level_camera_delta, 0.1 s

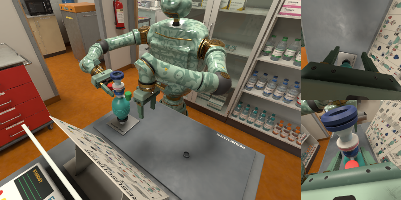R -151 403 596, 73 39 -56, -60 0 -80, 58. L -6 433 489, 0 100 0, -62 0 -78, 69. Base. Camera 625, 1 61 79, 100 -2 0

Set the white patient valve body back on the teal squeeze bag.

R500505500491500488500 L500500500 B500500500
